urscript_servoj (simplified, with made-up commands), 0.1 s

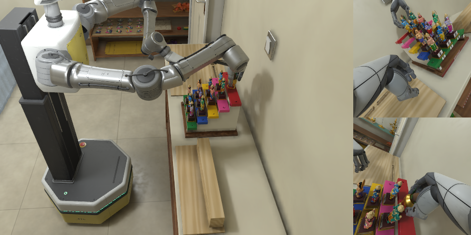R joints 85 31 -52 50 103 -70 -35, 822 -68 237, -1 12 -99, 37 92 11, 35, tips 14 25 134, 25 76 135, 6 76 135, -11 71 131. L joints 76 64 -99 132 15 -59 97, 590 124 101, 20 -7 -98, -93 31 -21, 27, tips 15 -29 134, 25 -72 135, 6 -73 135, -11 -73 131. Torso joints 669. Base. Camera 605 -1189 1045, -2 73 -68, 100 4 1
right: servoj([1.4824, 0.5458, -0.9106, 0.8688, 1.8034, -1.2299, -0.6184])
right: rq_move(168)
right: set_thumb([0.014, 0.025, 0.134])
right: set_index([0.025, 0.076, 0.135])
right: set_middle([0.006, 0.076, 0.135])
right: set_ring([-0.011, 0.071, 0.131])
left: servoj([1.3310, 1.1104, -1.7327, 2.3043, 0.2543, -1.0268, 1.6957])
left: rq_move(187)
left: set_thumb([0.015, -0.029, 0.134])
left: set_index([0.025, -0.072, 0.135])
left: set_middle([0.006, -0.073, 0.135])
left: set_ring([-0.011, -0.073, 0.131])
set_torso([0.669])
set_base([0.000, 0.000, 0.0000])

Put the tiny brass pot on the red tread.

right: servoj([1.4712, 0.5524, -0.9139, 0.8901, 1.7935, -1.2150, -0.6167])
right: rq_move(204)
right: set_thumb([0.015, 0.034, 0.132])
right: set_index([0.024, 0.070, 0.134])
right: set_middle([0.006, 0.074, 0.134])
left: rq_move(188)
left: set_thumb([0.015, -0.028, 0.134])
left: set_index([0.025, -0.072, 0.136])
left: set_middle([0.006, -0.072, 0.136])
set_base([0.000, 0.000, -0.0004])
